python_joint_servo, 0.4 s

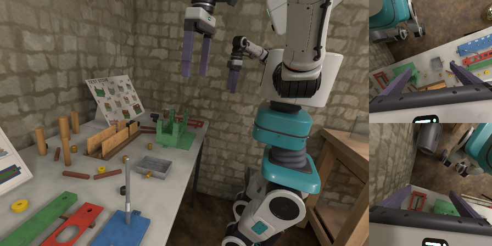R joints 125 65 -99 128 -64 99 -137, 319 -254 280, 0 1 -100, -37 93 1, 128. L joints -10 131 39 110 -43 95 -139, 339 281 389, 0 0 -100, 0 100 0, 128. Torso joints 376. Base. Camera 112 835 430, 38 -86 -34, -89 -44 10
right.servo_j([2.177, 1.130, -1.721, 2.236, -1.116, 1.721, -2.396])
right.gripper.move(0.128)
left.servo_j([-0.180, 2.293, 0.681, 1.923, -0.758, 1.651, -2.432])
left.gripper.move(0.128)
torso.move(0.376)
base.move(0.000, 0.000, 0.000)

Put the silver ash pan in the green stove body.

right.servo_j([2.163, 1.166, -1.726, 2.245, -1.145, 1.731, -2.440])
left.servo_j([-0.180, 2.295, 0.681, 1.923, -0.759, 1.651, -2.432])
